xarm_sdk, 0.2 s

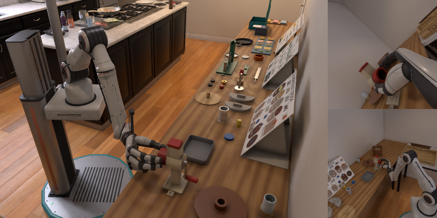R 537 -554 124, 92 -40 2, -39 -90 18, 63, tips 21 24 177, 34 109 178, 9 109 178, -14 57 94, -31 56 84. Base. Camera 565 -1288 789, -2 85 -53, 100 3 0
arm.set_servo_cartesian([536.7, -553.5, 124.1, 83.3, -79.5, 73.2])
arm.set_gripper_position(395)
arm.move_thumb(21.2, 24.0, 176.9)
arm.move_index(33.7, 108.6, 178.1)
arm.move_middle(9.1, 108.6, 178.0)
arm.move_ring(-14.3, 57.4, 93.8)
arm.move_little(-30.7, 55.9, 84.2)
base.move(0.0, 0.0, 0.0)

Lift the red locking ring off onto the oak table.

arm.set_servo_cartesian([536.4, -552.7, 124.3, -92.1, -79.6, 248.0])
arm.set_gripper_position(396)
arm.move_thumb(21.9, 23.4, 176.9)
arm.move_index(33.7, 108.4, 178.1)
arm.move_little(-30.6, 56.2, 84.0)
